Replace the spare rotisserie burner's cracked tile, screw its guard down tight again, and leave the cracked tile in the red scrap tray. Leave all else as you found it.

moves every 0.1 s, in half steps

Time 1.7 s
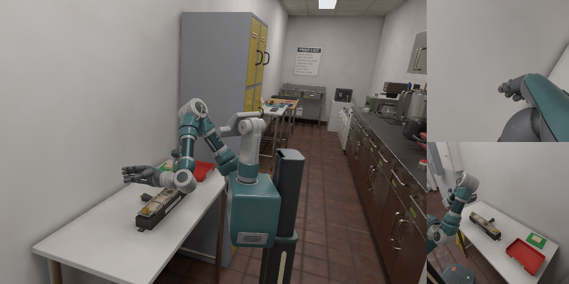C516 R430599490406506467468508594096t515488623i521606624m504606625r487607622l472604602e486548543

R502500497
R502496497
R503488499e499490502
R503476499e499476502
R503466499e498464499
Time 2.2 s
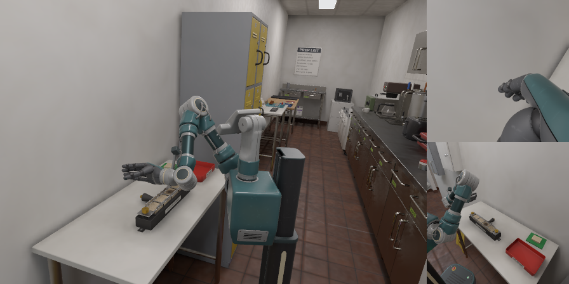C516 R430596490406506467468508594096t515488623i521606624m504606625r487607622l472604602e486546543

R502456497e500458500
R502446497e504454505
R502444497e505454508
R503450499e502456504
R502456497e500456500
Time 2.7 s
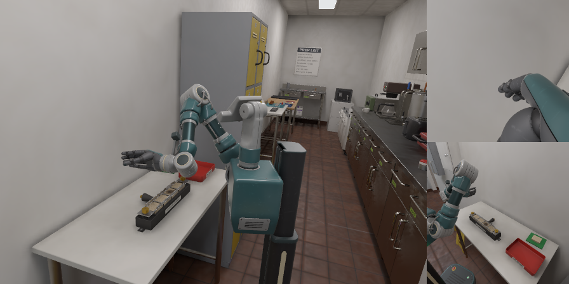C516 R430583490406506468468508594096t515488623i521606624m504606625r487607622l472604602e487534544

R502458497e498458499
R502456497e499458502
R503454499e501458503
R504458498e498458499
R502458497e498458499
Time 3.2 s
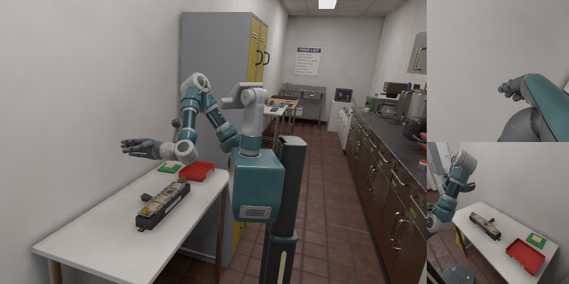C516 R430572490406506467468508594096t515488623i521606624m504606625r487607622l472604602e487522544

R502458497e498460499
R501458498e499460502
R503456499e499458502
R504456498e499456502
R504456498e500456500
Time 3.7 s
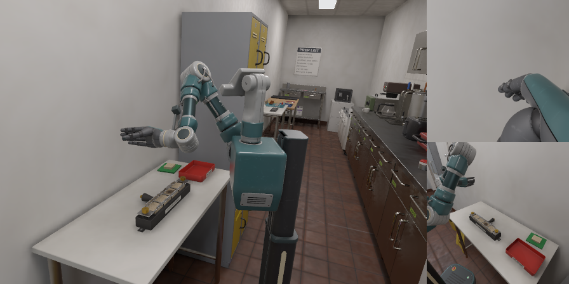C516 R430560490406506467468508594096t515488623i521606624m504606625r487607622l472604602e487511544

R502456497e498458499
R502458497e497458498
R502466497e491460495
R502478497e493472496
R502490497e497488498
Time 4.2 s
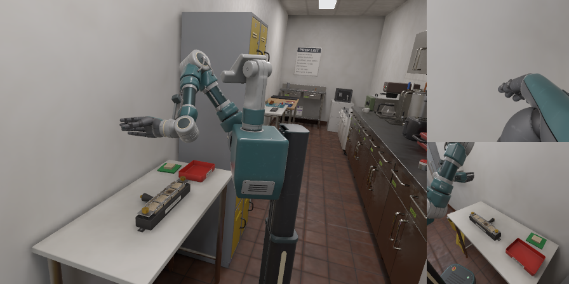C516 R430552489406506467468508594096t515488623i521606624m504606625r487607622l472604602e486501543

hold
hold
hold
hold
B498500497
B490501487
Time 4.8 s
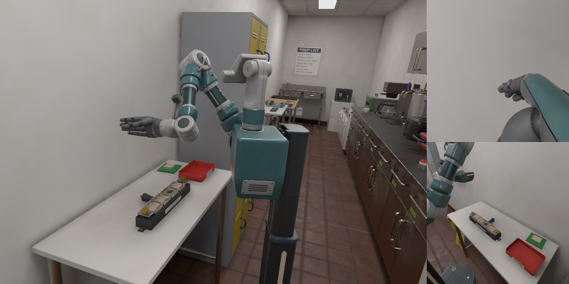C516 R430552490406506468468508594096t515488623i521606624m504606625r487607622l472604602e486500543

B478503470
B465505453
B455507440
B449507433
R502498496 B449508432
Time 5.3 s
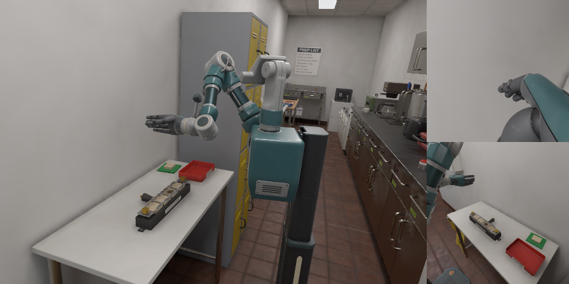C516 R451551507401505484485508599096t515488623i521606624m504606625r487607622l472604602e516500550

B453507437
B461506447
B471504461
B484503478
hold
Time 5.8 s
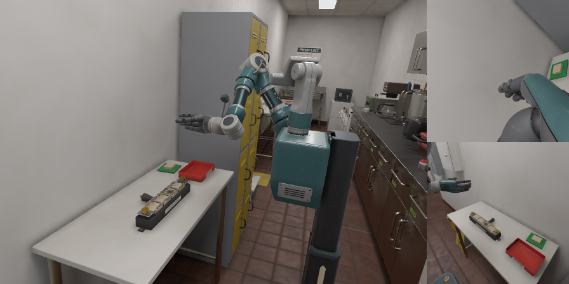C516 R476551520400505502502508600096t515488623i521606624m504606625r487607622l472604602e546501551

hold
hold
hold
hold
hold
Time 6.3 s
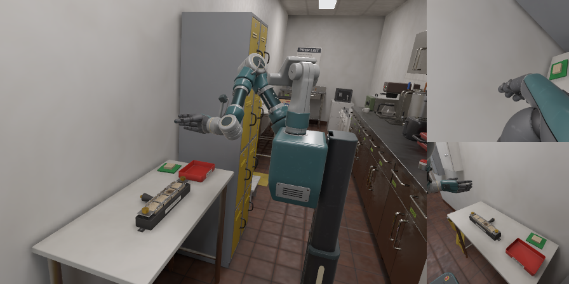C516 R474552521400506501502508600096t515488623i521606624m504606625r487607622l472604602e545500551

hold
hold
hold
hold
hold
R501502496498500500500
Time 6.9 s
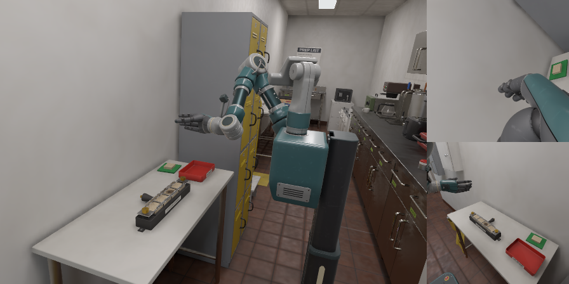C516 R474552520400506502502508600096t515488623i521606624m504606625r487607622l472604602e546500551

R499510496495500495500
R496522497488500489500
R495534495480500486500
R493546493471502480500e489520522
R494558489464502475500e489524526
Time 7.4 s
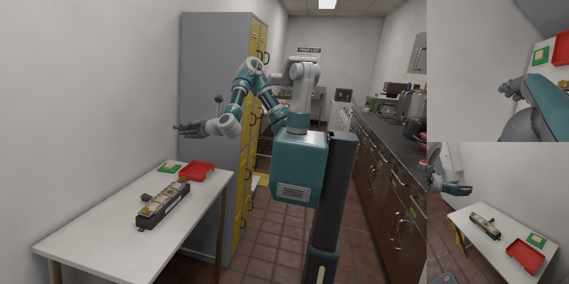C516 R473561520402519500505525597096t515488623i521606624m504606625r487607622l472604602e544504555

R498568481457500471500e489530535
R501574474449500468500e488538542
R505576464440500464500e486546548
R510574451432502460500e486552550
R514568440423504458500e490558553
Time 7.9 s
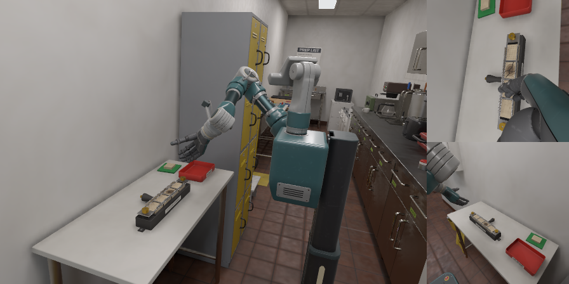C516 R474581510412545484522567571096t515488623i521606624m504606625r488607622l472604602e540514565

R517554426414506461500e493566556
R519534416406508461500e497574558
R516510409397512462500e501580559
R508480410389516462500e505586558
R498450418383522465500e511594559
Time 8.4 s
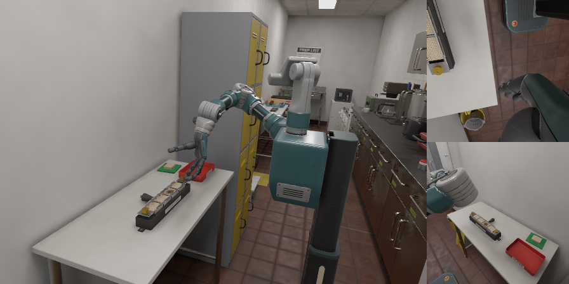C516 R478584487425544451554583490096t515488623i521606624m504606625r488607622l472604602e539533579

R484424436378528466500e517600556
R473408462378534466500e523604551
R463402491382538469500e528606546
R457408522386542467500e531608539
R454424548392544467500e536608534
